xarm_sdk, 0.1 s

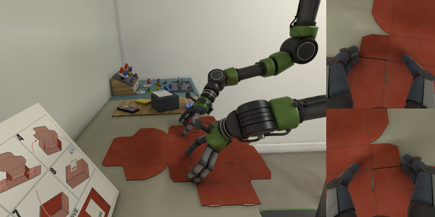R 573 -129 24, 65 0 -76, -1 -100 -1, 99, tips 0 -59 146, 12 58 147, -12 57 147. L 570 131 23, 65 1 -76, 3 -100 1, 100, tips 0 59 146, 12 -58 147, -12 -58 147. Base. Camera 622 648 399, 4 -93 -35, -100 -2 -6
right.set_servo_cartesian([572.5, -129.3, 23.5, -179.1, -40.2, -1.4])
right.set_gripper_position(671)
right.move_thumb(0.0, -59.0, 145.6)
right.move_index(11.5, 57.6, 146.7)
right.move_middle(-11.5, 57.4, 146.9)
left.set_servo_cartesian([570.2, 130.8, 23.5, 179.0, -40.4, 2.5])
left.set_gripper_position(674)
left.move_thumb(0.0, 59.2, 146.0)
left.move_index(11.5, -58.1, 146.7)
left.move_middle(-11.5, -57.6, 146.6)
base.move(0.0, 0.0, 0.0)

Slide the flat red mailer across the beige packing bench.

right.set_servo_cartesian([554.9, -130.0, 20.9, -178.5, -39.9, -2.1])
right.set_gripper_position(663)
right.move_thumb(0.0, -59.9, 145.6)
right.move_index(11.5, 58.0, 146.6)
right.move_middle(-11.5, 54.2, 147.5)
left.set_servo_cartesian([553.6, 128.2, 20.8, 178.1, -40.0, 3.1])
left.set_gripper_position(666)
left.move_thumb(0.0, 59.5, 145.9)
left.move_index(11.5, -58.5, 146.7)
left.move_middle(-11.5, -54.1, 147.2)
base.move(0.0, -0.2, 0.0)
